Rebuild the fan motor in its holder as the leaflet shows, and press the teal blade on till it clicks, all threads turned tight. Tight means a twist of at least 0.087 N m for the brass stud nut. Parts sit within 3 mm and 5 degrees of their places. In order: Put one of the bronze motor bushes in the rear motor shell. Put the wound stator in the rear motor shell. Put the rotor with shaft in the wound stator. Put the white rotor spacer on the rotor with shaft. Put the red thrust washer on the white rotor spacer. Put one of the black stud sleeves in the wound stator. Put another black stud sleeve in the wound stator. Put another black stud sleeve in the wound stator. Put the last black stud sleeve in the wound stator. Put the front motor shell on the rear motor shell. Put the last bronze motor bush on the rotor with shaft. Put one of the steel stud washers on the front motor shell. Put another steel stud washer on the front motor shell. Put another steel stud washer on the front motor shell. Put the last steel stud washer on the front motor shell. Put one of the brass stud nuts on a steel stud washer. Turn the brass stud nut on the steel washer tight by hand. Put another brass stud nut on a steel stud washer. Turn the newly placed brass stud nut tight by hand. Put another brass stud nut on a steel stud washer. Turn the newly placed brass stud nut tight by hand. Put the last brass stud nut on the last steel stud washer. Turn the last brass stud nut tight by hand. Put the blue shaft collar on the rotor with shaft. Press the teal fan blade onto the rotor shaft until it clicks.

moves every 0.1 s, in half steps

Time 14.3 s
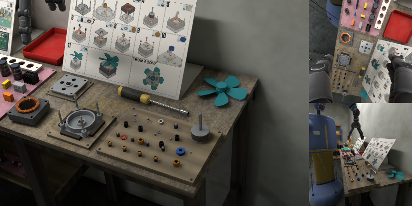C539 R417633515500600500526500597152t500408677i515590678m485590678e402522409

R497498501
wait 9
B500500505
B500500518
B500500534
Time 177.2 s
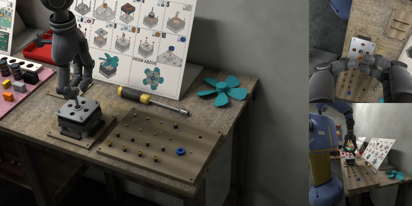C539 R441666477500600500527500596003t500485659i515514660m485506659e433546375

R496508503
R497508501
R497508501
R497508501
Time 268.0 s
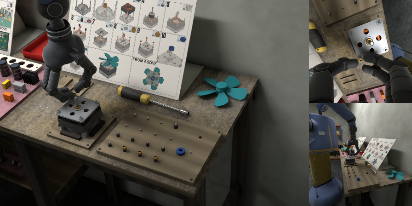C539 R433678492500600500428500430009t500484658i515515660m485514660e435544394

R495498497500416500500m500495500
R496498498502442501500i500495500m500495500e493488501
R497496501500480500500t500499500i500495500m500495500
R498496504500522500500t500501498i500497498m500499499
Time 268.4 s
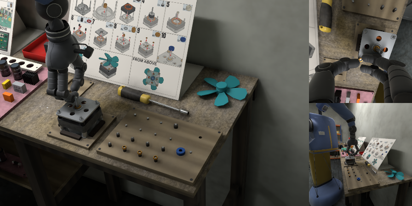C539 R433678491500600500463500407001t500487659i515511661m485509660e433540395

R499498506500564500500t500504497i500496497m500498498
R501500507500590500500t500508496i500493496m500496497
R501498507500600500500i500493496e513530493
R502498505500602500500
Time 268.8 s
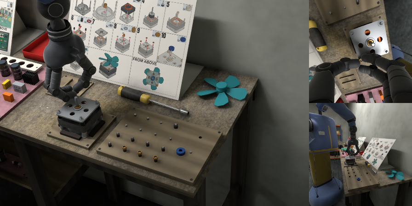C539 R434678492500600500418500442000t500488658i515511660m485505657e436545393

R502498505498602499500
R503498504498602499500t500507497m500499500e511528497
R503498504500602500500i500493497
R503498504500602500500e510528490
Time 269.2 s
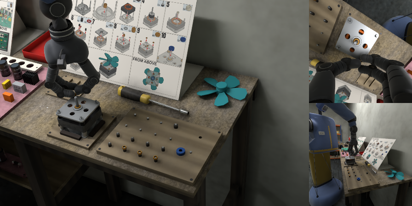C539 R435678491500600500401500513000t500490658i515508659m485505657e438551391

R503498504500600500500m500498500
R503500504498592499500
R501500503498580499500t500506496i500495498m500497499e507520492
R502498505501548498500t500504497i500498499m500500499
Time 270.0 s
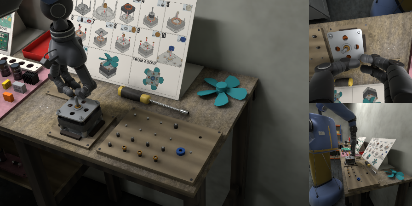C539 R436678491500600500421500561000t500487658i515508658m485510659e439554390

R493496510500402500500i500509503m500503501e491474516
R493496505500400500500i500506502e492476511
R493498501500400500500i500501500e493480505
R492498498502402501500i500498499
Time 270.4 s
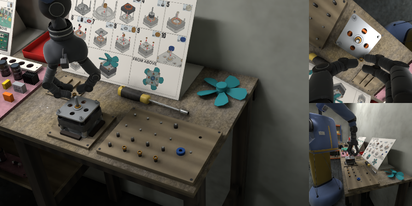C539 R434678492500600500402500483011t500483658i515518661m485515660e437548393

R492498498502402501500e489478503
R494496499500402500500t500501500i500498500
R494496499500404500500t500505500i500495500m500495500
R494498499500414500500i500495500
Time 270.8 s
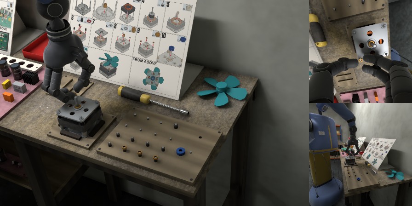C539 R433678491500600500438500421008t500484659i515515660m485514660e435543394

R495498497500434500500t500504500i500495500m500495500e494486503
R496498500500470500500t500499500i500495500m500495500
R497498501500512500500i500495500
R500498504500558500500t500502498i500500499m500499499
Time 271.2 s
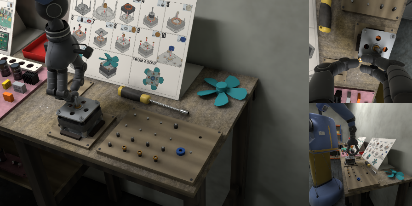C539 R433678491500600500459500409001t500485659i515510661m485508660e434541395

R502498505500588500500t500505497i500498498m500499498e511526492
R503500506500598500500t500507496i500497497m500497497
R503498506498600499500t500507496
R503498504498600499500t500507496i500495497m500496498e512526495
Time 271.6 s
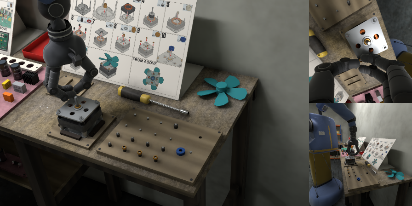C539 R434678492500600500410500456000t500488658i515509659m485506658e436547393

R503498504498598499500t500507497
R501498503500598500500i500496498m500498500
R502498501501600498500t500506497e509528487
R502498501498598499500t500506497i500496499m500498500
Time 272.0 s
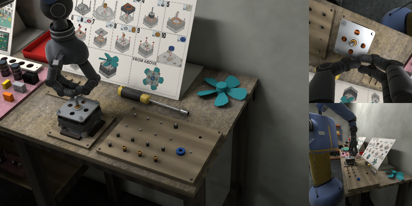C539 R435678491500600500402500520000t500490657i515507658m485504657e438552391

R501498503498592499500
R501498503500582500500t500506497e507522492
R503498504500552500500t500504497i500498499m500499499
R502498505500514500500t500500499i500503500m500505501
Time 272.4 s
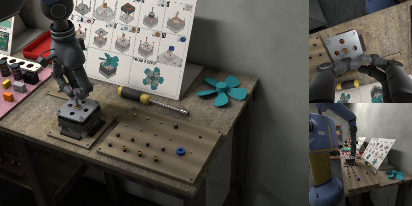C539 R436678490499600500435500576000t500490658i515506659m485504658e439556389

R500498509500468500500t500495501i500508501m500510502
R497498510500428500500t500493501i500509502m500511502
R497498510501406498500i500510502e492478511
R494496511500400500500i500510503e492474511
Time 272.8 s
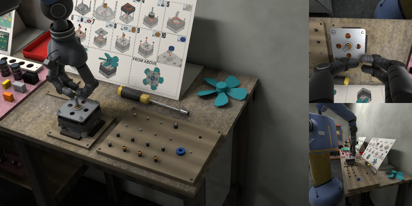C539 R436678491500600500414500550003t500485658i515510658m485513660e439553391

R491496509500398500500t500499500i500509503e492476511
R491498504500398500500i500504502e492476507
R491498500502400501500i500499500e491478504
R493496496500400500500e490476501
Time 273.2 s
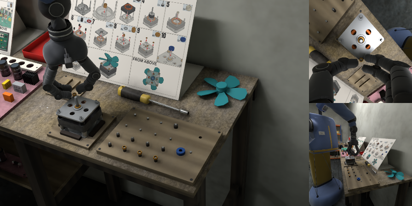C539 R434678492500600500403500477011t500483658i515518661m485515660e436547393

R492498498500402500500i500497499e491480504
R494498499500404500500t500504500i500496500m500496500e491480504
R494496499500412500500t500505500i500495500m500495500
R495496497500426500500i500495500
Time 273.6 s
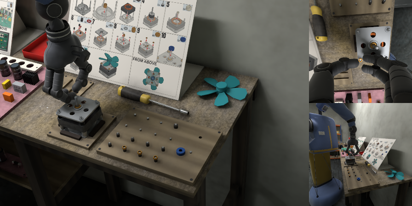C539 R433678491500600500448500414005t500486659i515514660m485513660e434542395

Rt500499500i500495500m500495500
R497498501500504500500i500495500m500495500
R499500502500550500500t500502498i500500499m500500499e507514495
R502500505500584500500t500504497i500499498m500500498
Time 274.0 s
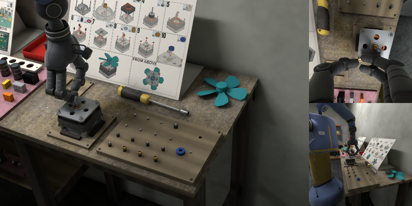C539 R433678491500600500449500414001t500485659i515509660m485508660e434542394

R503498506500598500500t500507497i500498498m500499498
R503498506500600500500t500507496i500496498m500497498e511528492
R503498504498598499500
R503498504498598499500t500506497i500495498m500497499
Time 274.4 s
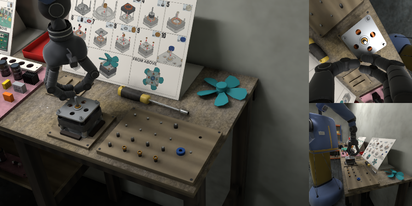C539 R434678492500600500405500470000t500488658i515509659m485506657e437548393

R503498504500598500500t500506497e510528490
R504498502500600500500t500506497m500498500
R502498501498600499500t500506497i500496498m500498500
R502498501498594499500e509526491
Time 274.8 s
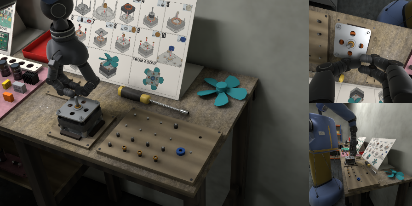C539 R436678491500600500410500543000t500490657i515507658m485505657e439554390

R501498503498584499500
R501498503501562498500t500505498i500496499m500498500
R502498505501530498500
Rt500506497
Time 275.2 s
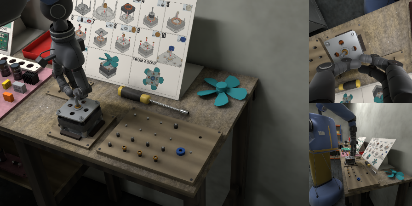C539 R436678490500600500438500578000t500491657i515506659m485504658e440557388

Ri500496498m500498499
R502500508500500500500
hold
hold
hold
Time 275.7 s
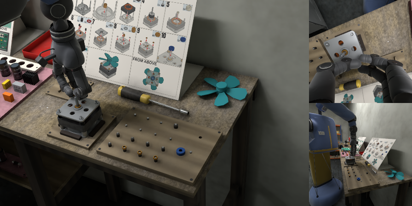C539 R436678490500600500438500579000t500491658i515506659m485504658e440557389

R501498507500492500500t500505497
R500498509500478500500t500501499i500501500m500503501e498494508
R499498511500448500500t500495501i500507501m500509502e496486507
R496498511500418500500t500493501i500509501m500511502e494482511
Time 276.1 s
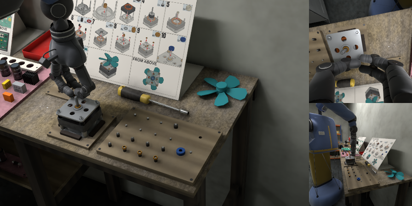C539 R436678491500600500420500560000t500488658i515507658m485509659e439555390

R494498511500402500500t500493501i500510502e493478512
R493496510502398501500t500496501i500510503e493476510
R491496509502398501500t500499500i500509503e493478510
R491498504500398500500i500504502e492478507
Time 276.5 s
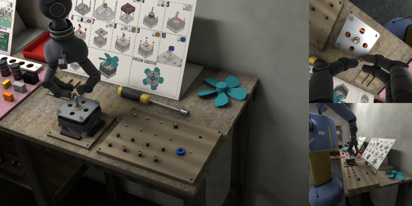C539 R434678492500600500401500489010t500483659i515517660m485515660e438550393

R491498500500400500500i500499500e490478506
R492496498500400500500e491478504
R493496496500400500500e492478502
R495498497502406501500t500505500i500494499m500495500e490480501
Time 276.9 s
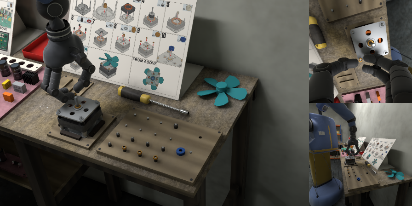C539 R433678491500600500428500430010t500483659i515516660m485515660e435544394

R494498499502416501500
R496498498500442500500i500495500m500495500
R498498499500480500500t500499500i500495500m500495500
R497498501500522500500t500499499i500495500m500496500
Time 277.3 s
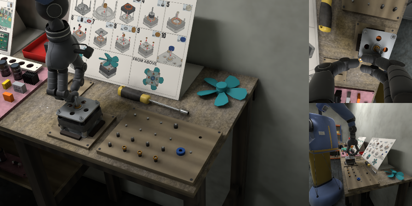C539 R433678491500600500461500408001t500486659i515510660m485509660e434541395

R500498504500564500500t500502498i500499499m500499499e509518496
R501498507498590499500t500506497i500498498m500499498
R502498508498598499500t500508496i500497497m500497497
R503500506500600500500e512530491
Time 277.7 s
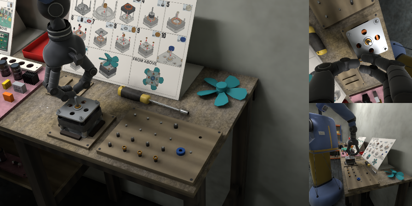C539 R434678492500600500418500443000t500487658i515510660m485507658e436546394

R503500504500600500500t500507496i500494497m500497499
R503498504498600499500
R504498502498600499500m500498500e511528492
R504500502499598497500t500507497
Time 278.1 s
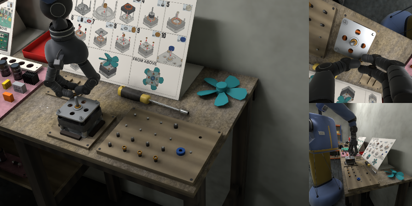C539 R435678491500600500403500524000t500489658i515511660m485504658e438551392

R504500502501598498500
R504498502500590500500e507526490
R504498502500578500500t500507496i500493497
R502498505498544499500t500504497i500496498m500501500
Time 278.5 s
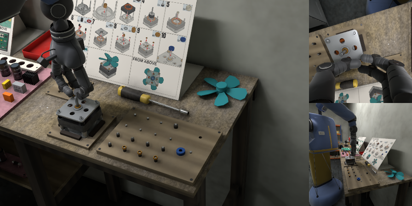C539 R436678491500600500431500573000t500490658i515509659m485504658e439556389

R501498507500506500500t500499499i500501500m500506502
R500498509500460500500t500495500i500505500m500510502
R498498508500422500500t500494500i500507501m500510502e495482509
R495498509500404500500i500507501e492474511
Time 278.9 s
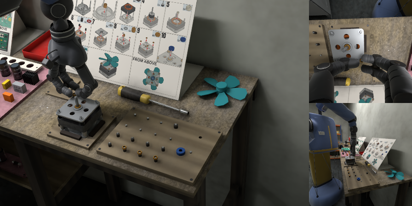C539 R436678491500600500412500547006t500485658i515513659m485513660e439554390

R493496508500400500500i500506502e493478510
R493498505500398500500m500501500e492478507
R493498501502400501500i500500501e491476504
R491496500502400501500i500499500
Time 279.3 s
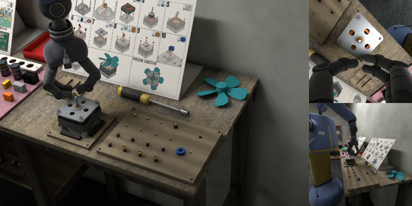C539 R434678492500600500401500483010t500483658i515517661m485515660e437549393

R492496498500400500500
R492498498500402500500e491480504
R494498499500406500500t500505500i500494499m500495500e489476503
R495498497502414501500
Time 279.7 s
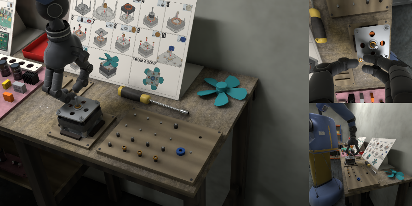C539 R433678491500600500445500417005t500485658i515513660m485513660e435543395

R495498497500432500500m500495500
R496498498500472500500t500499500i500495500m500495500
R497498501500514500500t500501499i500499500m500499499
R500498504500556500500t500504497i500498498m500498498e507514495
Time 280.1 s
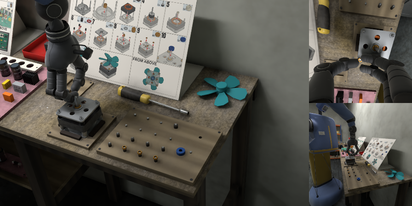C539 R433678491500600500453500411001t500485659i515510660m485509660e434542394

R501498507500586500500t500507496i500497497m500497497
R502498505498598499500t500507496i500496497
R502498505498600499500t500507497i500495498m500496499e513528493
R503498504500600500500t500507497i500495498
